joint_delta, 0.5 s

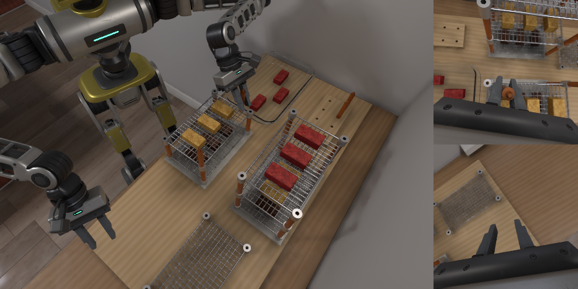R joints 111 48 -117 98 -104 59 59, 566 -255 187, 50 -4 -87, -8 -100 0, 36. L joints 94 64 -85 126 -112 85 70, 450 250 221, 50 7 -87, 13 -99 0, 15. Torso joints 395. Base. Camera 840 -101 828, -44 28 -85, 56 83 -1

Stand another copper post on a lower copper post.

R500500500500500499500500 L509291509539504591687485 B500500500
